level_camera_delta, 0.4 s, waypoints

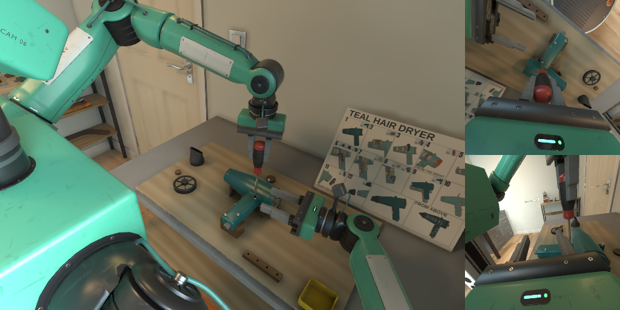R 104 475 472, -87 0 49, 49 1 87, 56. L 77 408 569, 0 100 0, -95 0 30, 29. Base. Camera 651, 1 58 81, 100 -2 0

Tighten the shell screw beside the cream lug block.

R500500500500500500500 L498502501500606500471 B500500500
